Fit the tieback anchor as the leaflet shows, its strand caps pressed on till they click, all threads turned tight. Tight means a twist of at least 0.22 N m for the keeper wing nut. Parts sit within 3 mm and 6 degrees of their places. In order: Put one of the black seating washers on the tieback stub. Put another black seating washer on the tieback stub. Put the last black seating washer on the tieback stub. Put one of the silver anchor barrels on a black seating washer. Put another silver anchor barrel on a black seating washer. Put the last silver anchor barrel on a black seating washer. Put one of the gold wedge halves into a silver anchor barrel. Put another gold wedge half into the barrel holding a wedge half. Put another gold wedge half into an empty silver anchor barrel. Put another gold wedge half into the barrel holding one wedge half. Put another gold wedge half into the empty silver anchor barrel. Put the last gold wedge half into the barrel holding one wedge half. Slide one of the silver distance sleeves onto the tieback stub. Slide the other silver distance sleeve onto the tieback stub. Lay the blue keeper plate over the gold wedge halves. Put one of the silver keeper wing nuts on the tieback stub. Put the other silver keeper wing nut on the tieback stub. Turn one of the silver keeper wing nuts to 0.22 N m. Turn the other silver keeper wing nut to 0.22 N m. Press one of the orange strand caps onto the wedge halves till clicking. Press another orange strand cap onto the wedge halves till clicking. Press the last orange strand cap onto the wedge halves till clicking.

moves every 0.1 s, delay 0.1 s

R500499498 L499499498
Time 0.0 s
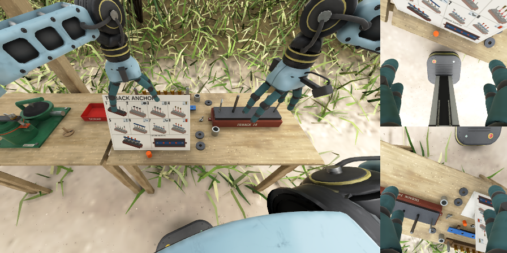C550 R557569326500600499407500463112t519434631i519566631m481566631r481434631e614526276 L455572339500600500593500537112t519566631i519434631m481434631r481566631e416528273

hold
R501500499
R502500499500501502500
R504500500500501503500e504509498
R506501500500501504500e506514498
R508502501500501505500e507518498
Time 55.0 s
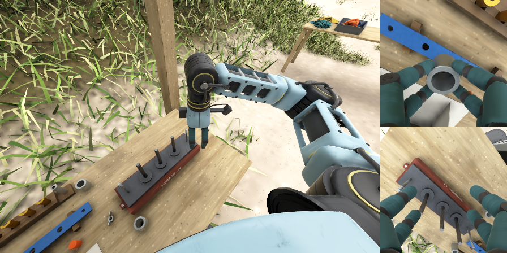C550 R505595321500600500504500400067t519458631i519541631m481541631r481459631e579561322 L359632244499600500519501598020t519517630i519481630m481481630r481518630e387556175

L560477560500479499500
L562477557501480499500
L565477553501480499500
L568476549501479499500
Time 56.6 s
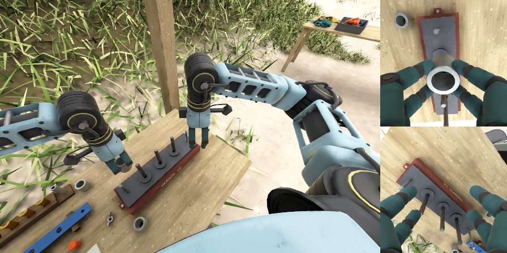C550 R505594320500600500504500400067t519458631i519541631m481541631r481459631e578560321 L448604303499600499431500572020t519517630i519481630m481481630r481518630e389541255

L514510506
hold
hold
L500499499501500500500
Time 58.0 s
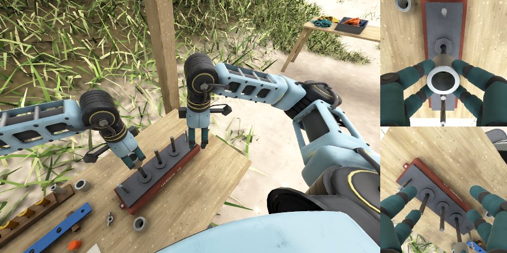C550 R505595320500600500504500400067t519458631i519541631m481541631r481459631e578561321 L451607305500600500427500568020t519517630i519481630m481481630r481518630e391542258

L499507499
L499510499
L499513499
L500522499
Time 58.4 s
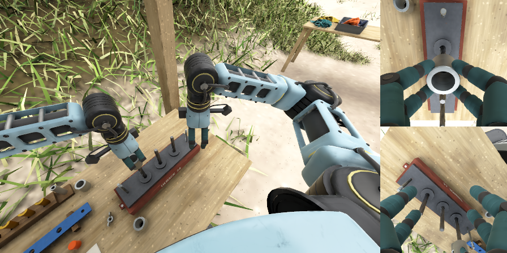C550 R505595320500600500504500400067t519458631i519541631m481541631r481459631e578561321 L451610305499600499427500568020t519517630i519481630m481481630r481518630e392543259

L500533498
L500544499e505517507
L500549499
L500547499
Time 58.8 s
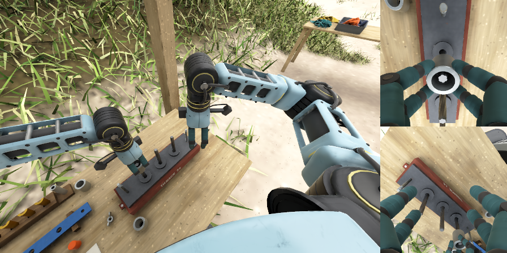C550 R505594320500600500504500400067t519458631i519541631m481541631r481459631e578560321 L451623305499600499427500568020t519517630i519481630m481481630r481518630e393548261

L499541498
L500532498
L500523499
L500513499
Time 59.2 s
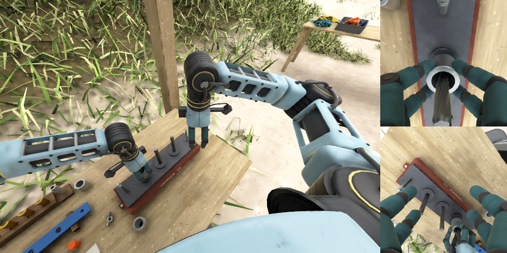C550 R505594320500600500504500400067t519458631i519541631m481541631r481459631e578560321 L451636305499600499427500568020t519517630i519481630m481481630r481518630e394554262

hold
hold
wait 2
Rt500491500i500510500m500510500r500490500 Lt500491497i501515494m501515494r501486494
Lt500500499i500500499m500501500r500501500
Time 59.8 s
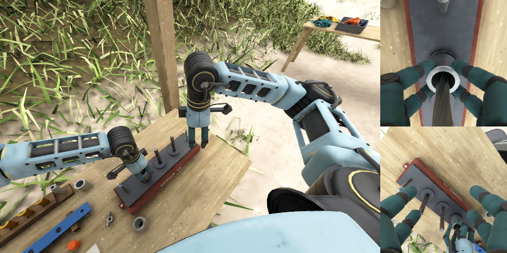C550 R505594320500600500504500400067t519458631i519542632m481541631r481459631e578560321 L451638305499600499427500568020t519517630i519481630m481481630r481518630e394555262

Lt500502500i500498500m500498500r500502500
R498501496e500498500 L500495499t500504500i500496500m500496500r500503500
R486513483500504500500e490496504 L500481499t499511501i500490501m500490500r500510500
R472528469500508500500e475502508 L500464498t499526501i500475500m500475500r500525500
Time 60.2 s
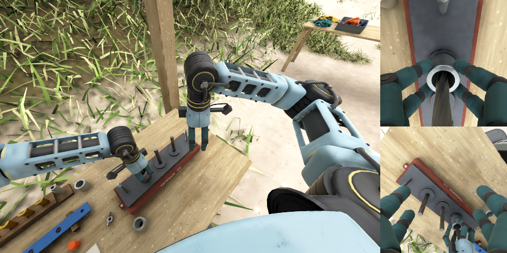C550 R504595319500600500504500400085t519450631i519551632m481550631r481450631e577560321 L451637305499600500427500568028t519521630i519477630m481477631r481522630e394554262

R461540456500511500500e459513510 L499446498t499529501i500471500m500472500r500528500
R455544451500513500500e450521509 L496435498t500519500i500479500m500480500r500521500
R452545448500514501500 L483437498i500490500
R452546447500514501500 L467451496r500504500
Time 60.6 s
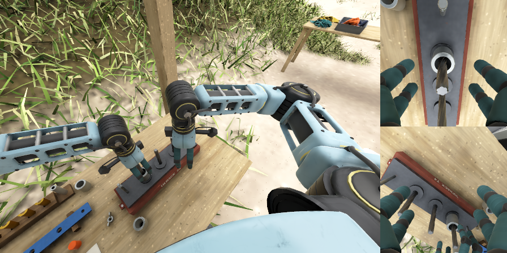C550 R491608306501600500491500400085t519450631i519551632m481551631r481450631e561566324 L450620305499600500427499568083t518550631i519451631m481451631r481548631e391545258

R452547447500514501500 L450481494
R452547447500514501500 L439510493
R452547447500514501500 L434529493
R452546448500514502500 L433538493
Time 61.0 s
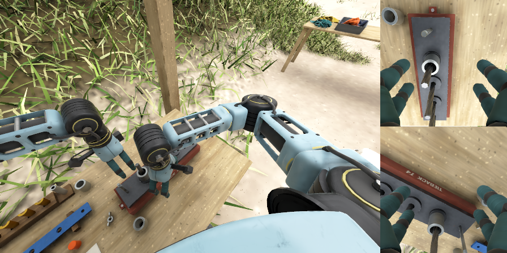C550 R475624289501600500475501403085t519450631i519551632m481551631r481450631e540576321 L433614304500600500427500568085t519550631i519449631m481450631r481551631e382546246

R453546448500514502500 L434540493
R455545449500513502500e451532462 L435541493
R460540455500512502500 L434540493
R467533462500510502500 L434540493e494511481
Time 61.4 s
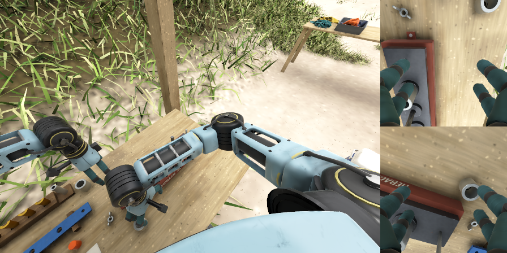C550 R460640272501600500460501409085t519450631i519551632m481551631r481450631e523586309 L411628302500600499427500568085t519550631i519449631m481449631r481551631e378552235

R479521476500507502500 L435539493
L438538494
R498503496 L446533495
L457527496501500500500
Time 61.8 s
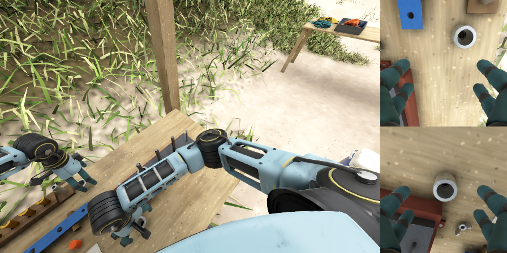C550 R453647264500600500453500412085t519450631i519551632m481551631r481450631e518589304 L389641300500600499427501568085t519550631i519449631m481449631r481551631e377556231

L473516497
hold
hold
hold
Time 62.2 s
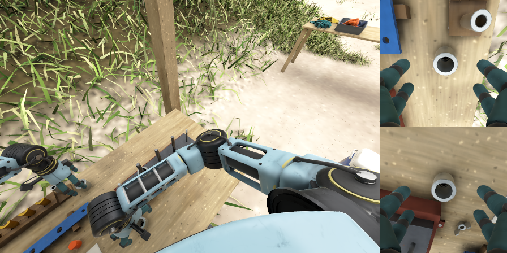C550 R452647264500600500452500412085t519450631i519551632m481551631r481450631e518589304 L380647299501600500427501569085t519550631i519449631m481449631r481551631e377558230

L501499500500500501500
hold
hold
hold
R502500500 L503499500
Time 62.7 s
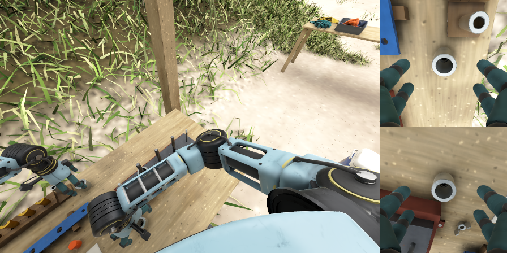C550 R452647264500600500452500412085t519450631i519551632m481551631r481450631e518589304 L379647299500600500427500569085t519550631i519449631m481449631r481551631e377558231

L503499501
hold
hold
hold
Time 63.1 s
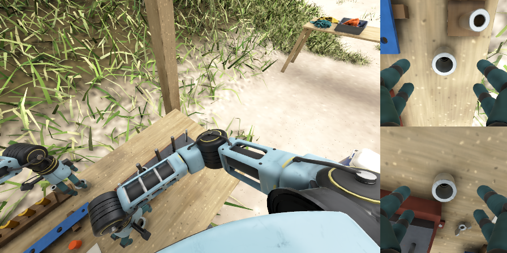C550 R453647264500600500452500412085t519450631i519551632m481551631r481450631e518589304 L380647300500600500427500568085t519550631i519449631m481449631r481551631e377558231

L501499499
hold
L501503499t500488500i500512500m500512500r500488500
L501512499
L500520499t500488500i500511500m500511500r500488500
L501525499t500488500i500511500m500511500r500488500
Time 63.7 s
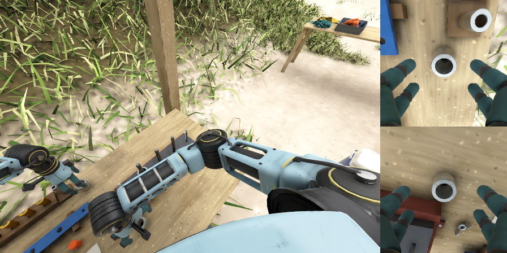C550 R453647264500600500452500412085t519450631i519551632m481551631r481450631e518589304 L380651300500600500427500569063t519539631i519459631m481460631r481540631e378559232

L501524499t500488500i500512500m500512500r500488500
L501519499t500488500i500512500m500512500r500488500
L501512499t500488500i500512500m500512500r500488500
Lt500488500i500512500m500513500r500488500
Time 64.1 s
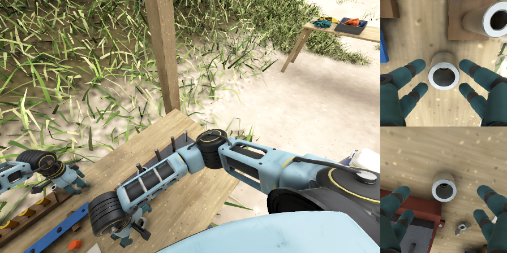C550 R453647264500600500452500412085t519450631i519551632m481551631r481450631e518589304 L379658299500600500427500568035t519524631i519472631m481473631r481527631e379562234

Lt500494500i500513500m500513500r500488500
Lt500498499i500503499m500503499r500497499
Lt500493497i500510496m500511496r500490496
Lt500486494i500517492m500519491r500481491
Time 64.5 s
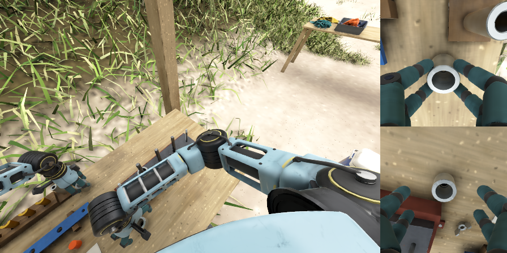C550 R453647264500600500453500412085t519450631i519551632m481551631r481450631e518589304 L379658299500600500427500568024t519519631i519480631m481479631r481520631e379562234

Lt500486494i500519492m500521491r500480491
hold
L502497500m500519492r500482493
L502495500
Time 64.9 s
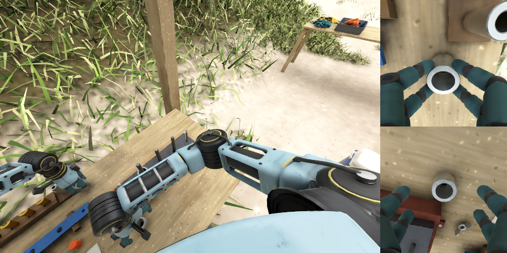C550 R453647264500600500452500412085t519450631i519551632m481551631r481450631e518589304 L379658299500600500427500568020t519517630i519481630m481480631r481519630e379562234

L502484500
L501467500t499487495i500521491m500522490r500479491
L511451502i500519492m500521491r500481492e495481490
L529443506e497479496
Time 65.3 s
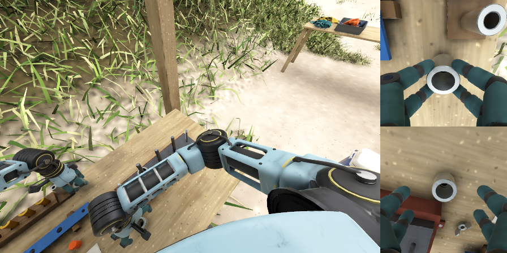C550 R453647264500600500452500412085t519450631i519551632m481551631r481450631e518589304 L380650300500600500427500569020t519517630i519481630m481480631r481519630e378559232

L549444511t499486494i500522490m500524489r500478490e500480506
L564451515t499484493i500525488m500527487r500475488e504484517
L573458517t499483493i500526487m500528486r500473487e507487526
L576462517e511488532
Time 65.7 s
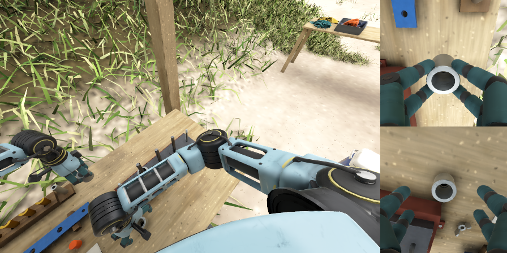C550 R453647264500600500452500412085t519450631i519551632m481551631r481450631e518589304 L398634304499600500427499568020t519517630i519481630m481481630r481518630e378553235

L577463517e515486537
L578463517
L578464517
L578463518
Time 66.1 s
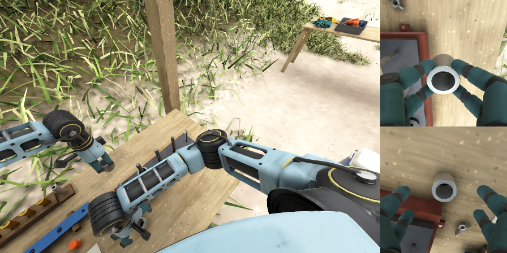C550 R453647264500600500452500412085t519450631i519551632m481551631r481450631e518589304 L424621311499600500427499568019t519517630i519481630m481481630r481518630e384548248

L578464518
L577463517
L575465516e543485542
L572467516e546484538
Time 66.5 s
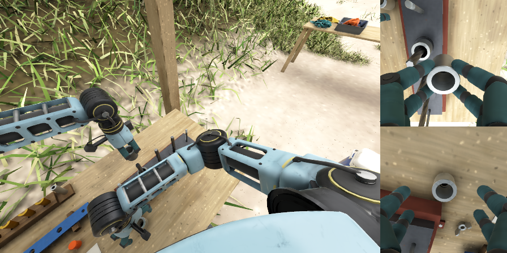C550 R452647264500600500453500412085t519450631i519551632m481551631r481450631e518589303 L449610317499600500427500568019t519517630i519481630m481481630r481518630e396544264

L560477513
L542494508
L523505504
L510507501
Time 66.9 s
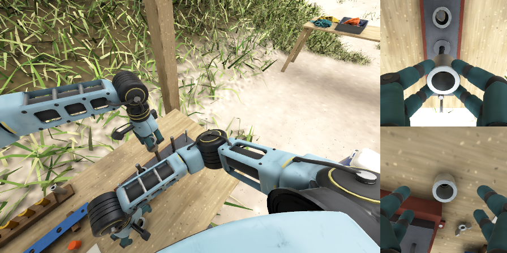C550 R452647264500600500452500412085t519450631i519551632m481551631r481450631e517589303 L465606321499600499427500568019t519517630i519481630m481481630r481518630e407541272

hold
hold
hold
hold
hold
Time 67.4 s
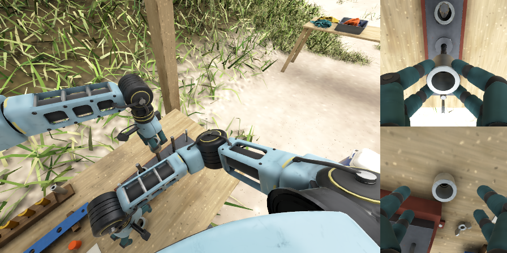C550 R452647264500600500452500412085t519450631i519551632m481551631r481450631e517589303 L466607321500600500427500569019t519517630i519481630m481481630r481518630e408542272

L499503499499500500500
L498507498499500501500
L498510498
L500513498499500501500
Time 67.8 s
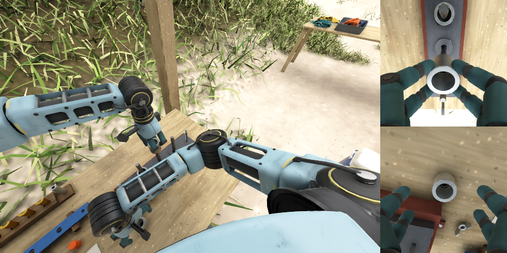C550 R452647264500600500452500412085t519450631i519551632m481551631r481450631e518589303 L465609321499600499427500569019t519517630i519481630m481481630r481518630e408543273

L501522499
L501533499
L501543499
L501549499
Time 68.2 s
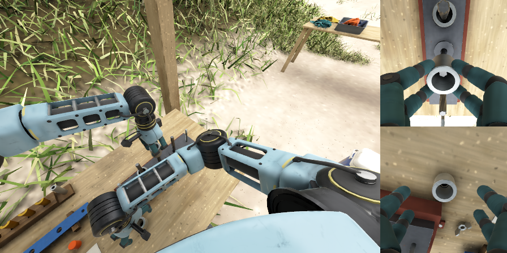C550 R452647264500600500452500412085t519450631i519551632m481551631r481450631e517589303 L465619321499600498427501568019t519517630i519481630m481481630r481518630e409548274

L501547499
L500542498
L501532498i501526488m501528486r501473487
L501523498
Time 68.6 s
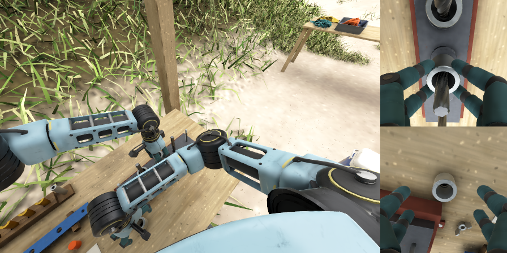C550 R452647264500600500452500412085t519450631i519551632m481551631r481450631e517589303 L465635320499600498427501569019t519517630i519481630m481481630r481518630e411555275

L501513499i501526487m501528485r501473486
Li501526487m501528485r501473486
Li501526488m501528486r501473487
Li501526488m501528486r501473487
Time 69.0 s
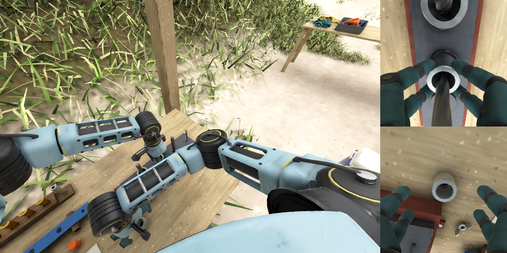C550 R452647264500600500452500412085t519450631i519551632m481551631r481450631e517589303 L466638321499600498427501568020t519517630i519481630m481481630r481519630e411557275

Li501526488m501528486r501473487
Li501526488m501528486r501473487
Lt499492497i501514495m501515494r501486495
Lt500500499i500500499m500500499r500501500
Lt500502500i500498500m500498500r500502500
Lt500503500i500496500m500496500r500504500
L501488499t500509500i500491500m500491500r500509500
L501470499t499511501i500490500m500490500r500510500
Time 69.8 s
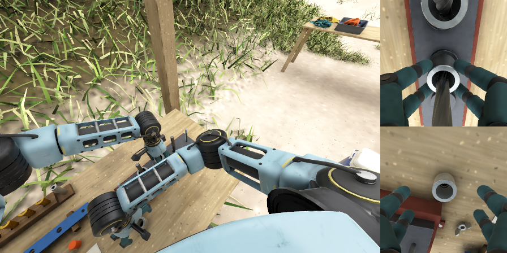C550 R452647264500600500452500412085t519450631i519551632m481551631r481450631e517589303 L466637321499600498427501568030t519522630i519476630m481476630r481524630e411557275

L500451499i500493500m500493500r500507500
L500436499t499504501i500497501m500498501
L491432497500500500500r500501501
L475438492
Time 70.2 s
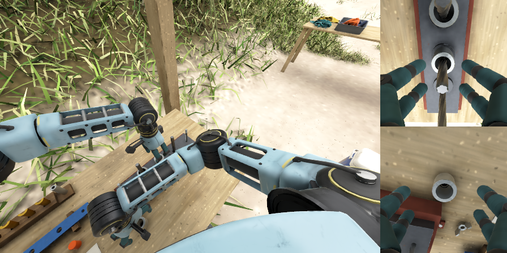C550 R452647264500600500452500412085t519450631i519551632m481551631r481450631e517589303 L465619320499600499427500568045t518531631i519469631m481470631r481530631e408548273

L458450488501500499500
L448463485
L453480486e467490469
L467499490e479496479
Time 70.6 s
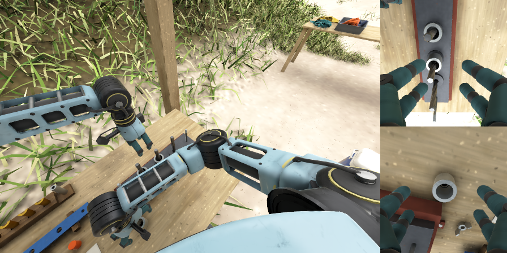C550 R452647264500600500452500412085t519450631i519551632m481551631r481450631e518589304 L450605317500600500427500568045t518531631i519469631m481470631r481531631e396542263

L483508495e490501490
L494508498
L499504499
hold
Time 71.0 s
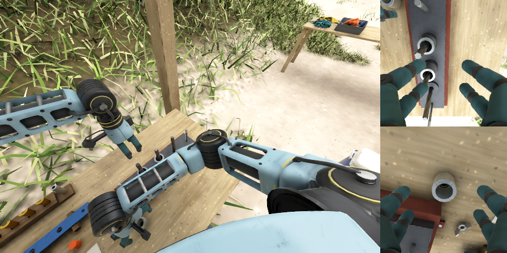C550 R452647264500600500452500412085t519450631i519551632m481551631r481450631e518589304 L445607315500600500427500568045t518531631i519469631m481470631r481531631e393542260

hold
hold
L486499493
L469499487
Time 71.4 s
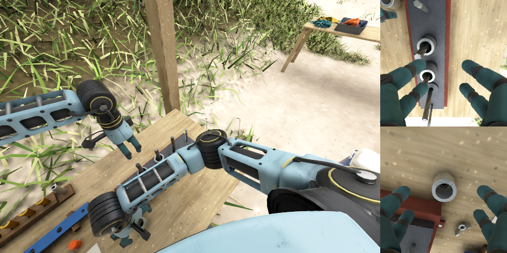C550 R452647264500600500453500412085t519450631i519551632m481551631r481450631e517589304 L444607315500600500427500568045t518531631i519469631m481470631r481531631e392542260

L453499480
L444500476
L443500476500500500500
L447500477
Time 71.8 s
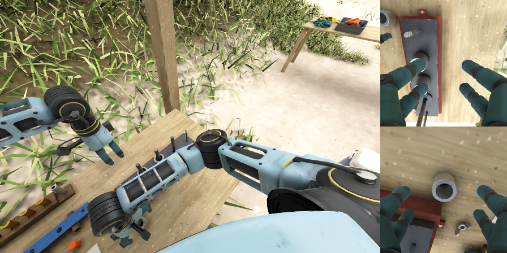C550 R452647264500600500452500412085t519450631i519551632m481551631r481450631e518589304 L426607308501600500427500568045t518531631i519469631m481470631r481531631e383543246

L457499481
L467499486
L480499492
hold
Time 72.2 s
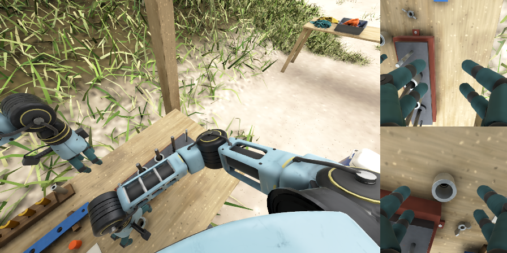C550 R453647264500600500452500412085t519450631i519551632m481551631r481450631e518589304 L414607303501600500427501568045t518531631i519469631m481470631r481531631e378545235

L498500498
hold
hold
hold
R501508499t500511500i500490500m500488500r500512500 L481507488t500498500i500504499m500504499r500496499
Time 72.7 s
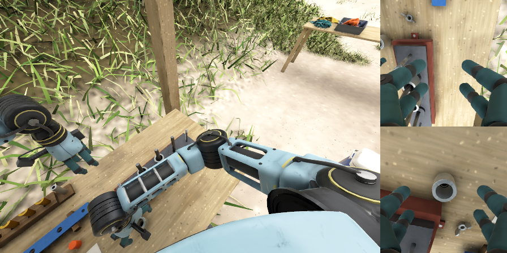C550 R452647264500600500452500412085t519450631i519551632m481551631r481450631e518589304 L413607302500600500427500568045t518531631i519469631m481470631r481531631e378545235

R501517499 L460515476t500491498i500515496m500515496r500485496
R501524499t500511500i500490500m500488500r500511500 L442522466t500497499i500505499m500506499r500494499
R501525498t500511500i500490500m500488500r500511500 L435524462t500489498i500516496m500516496r500484496
R501522499t500512500i500489500m500488500r500512500 L434525461t500501501i500496502m500495502r500504502
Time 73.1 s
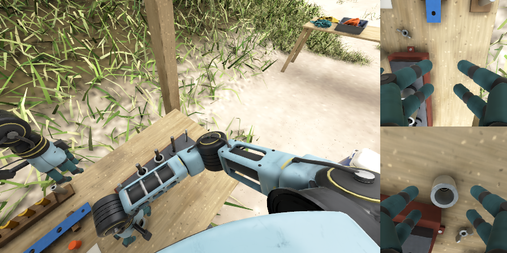C550 R452654264500600500452500412060t519463631i519540632m481537631r481462631e518591302 L396614293501600500427501568028t518524630i519479629m481480629r481520629e375549220

R502516500500500500500t500512500i500489500m500488500r500512500 L434525461r500506502
Rt500513500i500488500m500488500r500512500 L434525461m500491502
R502504500t500513500i500487500m500488500r500513500 L433525461
Rt500508500i500487500m500488500r500513500 L432526461i500498500
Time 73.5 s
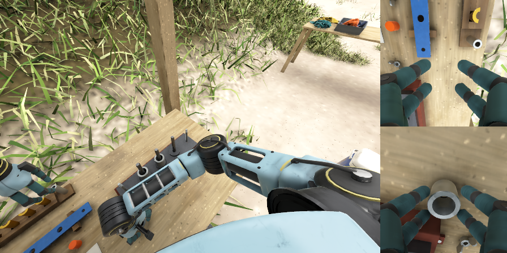C550 R453658264500600500452500412031t519479632i519526632m481523631r481477631e519593301 L373622280501600500427501568035t518526631i519475631m481475631r481525631e376553205

R501500499t500501500i500488500m500494500r500506500 L432525461
Rt500506498i500494498m500493498r500506498 L432525461
Rt500515494i500483492m500482492r500518492 L433525461500501501500
Rt500522490i500473486m500472486r500529485 L433525462
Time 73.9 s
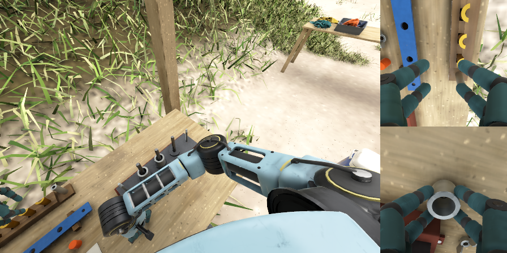C550 R453658264500600500452500412023t519482631i519521632m481520631r481481631e519593302 L350632268502600500427501569036t518526631i519474631m481474631r481526631e377554200

Rt499523489i500469484m500469483r500531483 L435524462
R501497500i500470485m500470484r500530484 L441521466
R501493500500499500500t499521491r500529485 L451517472e496502517
R501478499500495500500 L468511482e497500515
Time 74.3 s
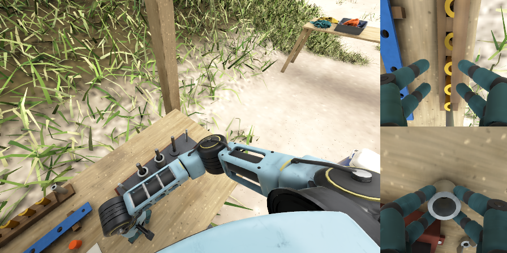C550 R453658264500600500453500412020t520483630i519520631m481519631r481483630e519592302 L330640255502600500428502569036t518526631i519474631m481474631r481526631e376556203

R502460499500490500500
R502441499500484500500 L496500498500500502500
R502428500500479500500
R503421503500476500500
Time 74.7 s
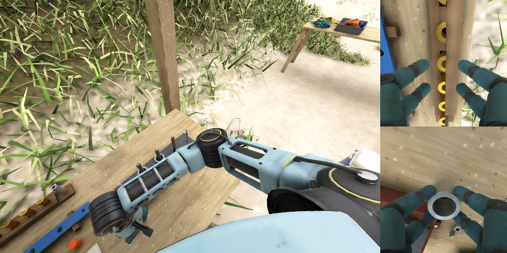C550 R453641264500600500467500406020t520483630i519520631m481519631r481483630e518586306 L325641253501600500428501569036t518526631i519474631m481474631r481526631e376555204

R505422509500475499500
R511430525501474499500e504456524
R518442541501474499500e519450532
R524457556500474499500e534452535 L502498500
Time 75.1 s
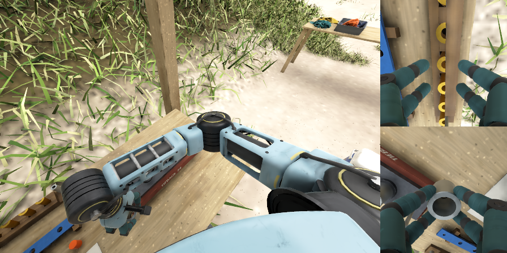C550 R456618271500600500496500400020t520484630i519520631m481519631r481483630e519573314 L325641254500600500428500569036t518526631i519474631m481474631r481526631e376555205

R528470566500474499500e544465531
R529478571500474500500e549477525
R530483572500474500500e549485519
R530485572501475500500e549485515
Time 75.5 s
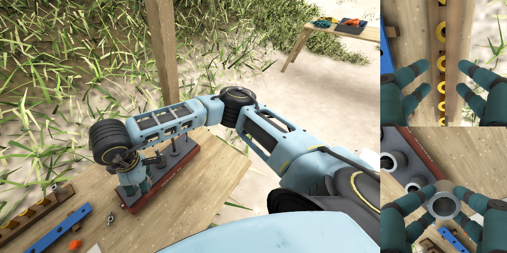C550 R464610294500600499527499404020t520484630i519520631m481519631r481483630e535563323 L325641253500600500428500569036t518526631i519474631m481474631r481526631e376555204

R530485573501475499500e544488510
R530485573501475499500e541488507
R530485572501475499500
R529488569501476500500
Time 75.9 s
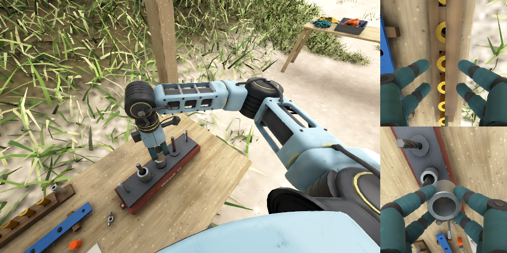C550 R474606319500600499554499416020t520484630i519520631m481519631r481483630e550559326 L325641253500600500428500569036t518526631i519474631m481474631r481526631e376555204

R526491561501478500500t498520491i501470485m501470484r501528485
R519501544501483500500i501470485m501470484r501528485
R512509526501488500500i501470485m501470484r501528485
R506510511501493500500i501470485m501470484r501528485
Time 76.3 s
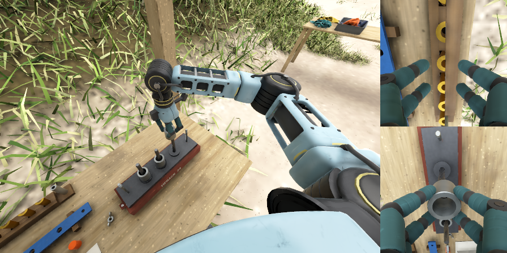C550 R480605335500600500571500429020t520483630i519520631m481519631r481483630e556558326 L325641253500600500428500569036t518526631i519474631m481474631r481526631e376555204

Ri501470485m501470484r501528485
R502501500i501470485m501470484r501528485
Ri501470485m501470484r501528486
Ri501470485m501470484r501528486
Ri502470485m502470484r502528486
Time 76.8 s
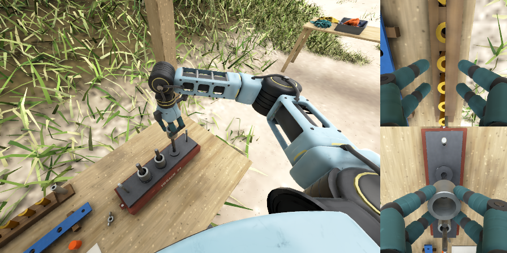C550 R481607336500600500573500431020t520483630i519520631m481519631r481483630e557559326 L325641253500600500428500569036t518526631i519474631m481474631r481526631e376555204

R501501499i502470485m502469484r502528486
R500504497499500501500i502470485m502469484r502528486
R500507497498500501500i502470485m502469484r502528486
R500510497i502470485m502469484r502528486
R501516498i502470485m502469484r502528486
